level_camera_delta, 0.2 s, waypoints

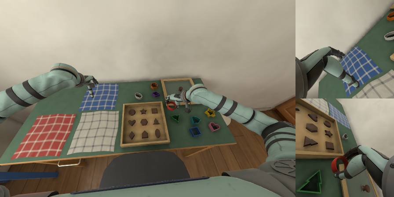R 153 536 342, 0 100 0, -76 0 64, 48, tips 13 8 105, 18 69 105, 3 69 105. L -292 425 373, 0 100 0, 9 0 -100, 81, tips 13 10 103, 18 -89 104, 3 -90 105. Base. Head -5 50. Camera 1423, 0 81 59, 100 -1 0

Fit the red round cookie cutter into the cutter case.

R422500497500501501486t501512499i500492499m500494499 L500500500500500500500 B501500500 E497497
